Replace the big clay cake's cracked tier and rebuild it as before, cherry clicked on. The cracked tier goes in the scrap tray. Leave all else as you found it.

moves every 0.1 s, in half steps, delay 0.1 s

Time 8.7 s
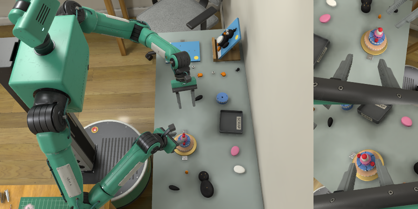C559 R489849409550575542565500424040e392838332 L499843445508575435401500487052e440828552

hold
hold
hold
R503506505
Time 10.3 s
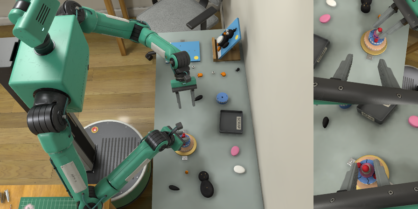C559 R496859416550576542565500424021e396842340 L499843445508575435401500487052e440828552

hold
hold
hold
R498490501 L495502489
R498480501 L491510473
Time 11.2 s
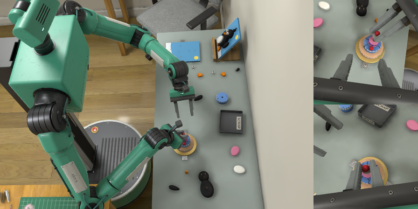C559 R496853416550575542565500424017e398841339 L496848433508575435401500487052e441830545

R489472468 L484520443
R484486448 L488512466
R478496431 L493504486
R474496419
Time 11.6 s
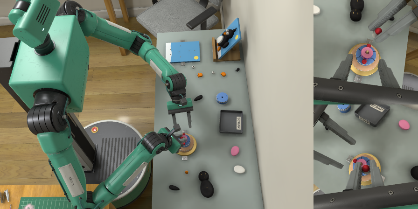C559 R494849409550576542565500424017e396838333 L493852422508575435401500487052e441833535

R475496421e448464447
R477498429 L499498503
R484498448
R491498467
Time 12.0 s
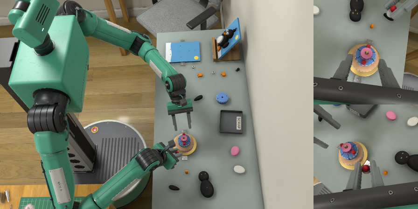C559 R489848392550575543565500424017e385829321 L493852422509575435401500487052e441833535

R496498487
R496498497
hold
hold
hold
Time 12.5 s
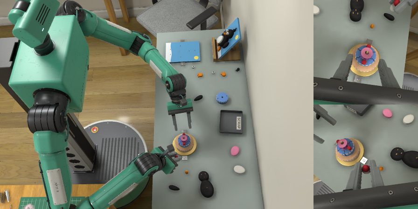C559 R488848387550575543565500424017e382826318 L493852422508575435401500487052e441833535

L498498501
hold
R497498504
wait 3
L498506496e497506488
L498514487
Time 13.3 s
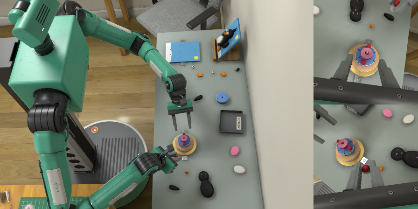C559 R488848387550575543565500424017e382826318 L493852422509575435401500487052e441833535

L498524477
L497532470
L499532474
R499498503 L499524480
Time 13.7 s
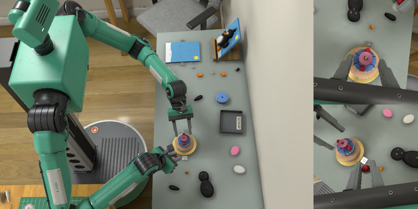C559 R488848387550575543565500424017e382826318 L493858417508575435401500487052e440835530

L500516487
L499512489
hold
L498500501
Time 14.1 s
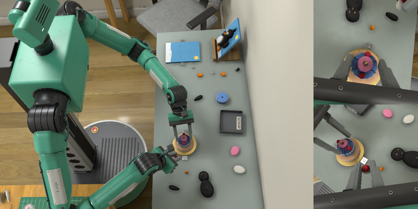C559 R488848387550575543565500424017e382827318 L493862413508575435401500487052e440836527

hold
L499498503500500500476
hold
hold
hold
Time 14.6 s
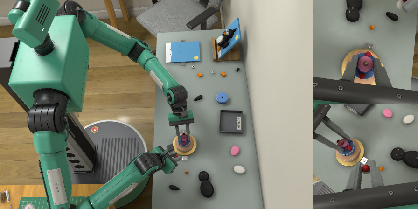C559 R488848387550575543565500424017e382827318 L494862413508575435401500487030e440836527

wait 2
L496484502
L496468502
L499452503
L502444504
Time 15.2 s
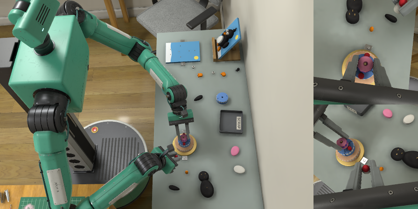C559 R488848387550575543565500424017e382827318 L493859413509575435401500487030e441835527

L516454506
L531474509
L555492518
L576504523e523480487
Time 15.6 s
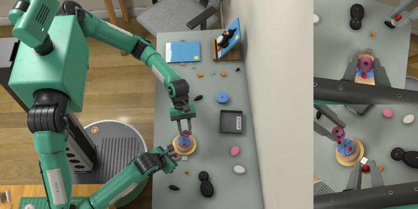C559 R488848387550575543565500424017e382827318 L496851413508575435401500487030e445831527

L588510526
L586518525
L568536520
L547558515
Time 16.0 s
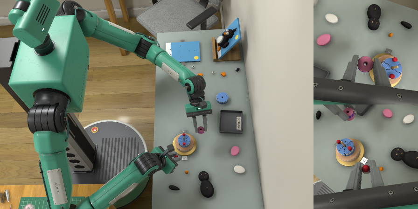C559 R488848387550575543565500424017e382827318 L513852418508576435401500487030e451826524

L525574510
L507578505
L499562503
L496538502
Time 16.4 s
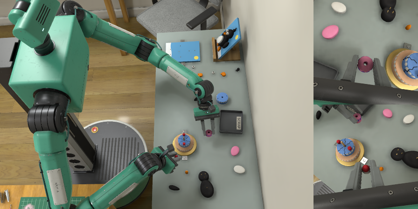C559 R488848387550575543565500424017e382827318 L523866420508576435401500487030e450827520

L496518502
hold
hold
hold
